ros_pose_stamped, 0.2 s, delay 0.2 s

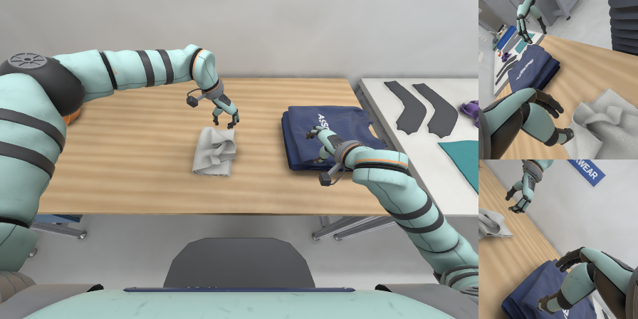R 412 -217 978, 33 6 -94, 93 17 34, 60, tips 12 3 105, 18 75 105, 3 75 105. L 531 53 952, 2 26 -97, 5 97 26, 30, tips 13 -18 104, 18 -60 105, 4 -61 105. Base. Head 0 53. Camera 112 -1 1393, 53 0 -85, 0 -100 0
right_pose: {position: {x: 0.4124, y: -0.2166, z: 0.9775}, orientation: {x: 0.630, y: 0.757, z: 0.131, w: 0.110}}
right_gripper: {position: 0.0597}
right_thumb: {thumb_x: 0.0124, thumb_y: 0.0029, thumb_z: 0.1046}
right_index: {index_x: 0.0178, index_y: 0.0753, index_z: 0.1054}
right_middle: {middle_x: 0.0034, middle_y: 0.0751, middle_z: 0.1054}
left_pose: {position: {x: 0.5307, y: 0.0534, z: 0.9523}, orientation: {x: 0.027, y: 0.991, z: 0.129, w: 0.006}}
left_gripper: {position: 0.0297}
left_thumb: {thumb_x: 0.0127, thumb_y: -0.0182, thumb_z: 0.1043}
left_index: {index_x: 0.0177, index_y: -0.0602, index_z: 0.1049}
left_middle: {middle_x: 0.0035, middle_y: -0.0606, middle_z: 0.1053}
base: {forward: 0.0000, left: 0.0000, turn_left: 0.000}
head: {pan: 0.000, tilt: 0.920}

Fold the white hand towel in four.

right_pose: {position: {x: 0.4121, y: -0.2040, z: 0.9779}, orientation: {x: 0.614, y: 0.773, z: 0.125, w: 0.106}}
right_gripper: {position: 0.0511}
right_thumb: {thumb_x: 0.0124, thumb_y: 0.0079, thumb_z: 0.1046}
right_index: {index_x: 0.0178, index_y: 0.0703, index_z: 0.1054}
right_middle: {middle_x: 0.0034, middle_y: 0.0711, middle_z: 0.1054}
left_pose: {position: {x: 0.5327, y: 0.0561, z: 0.9533}, orientation: {x: 0.027, y: 0.992, z: 0.119, w: 0.005}}
left_gripper: {position: 0.0419}
left_thumb: {thumb_x: 0.0127, thumb_y: -0.0102, thumb_z: 0.1043}
left_index: {index_x: 0.0178, index_y: -0.0682, index_z: 0.1049}
left_middle: {middle_x: 0.0035, middle_y: -0.0686, middle_z: 0.1053}
base: {forward: -0.0001, left: 0.0001, turn_left: 0.000}
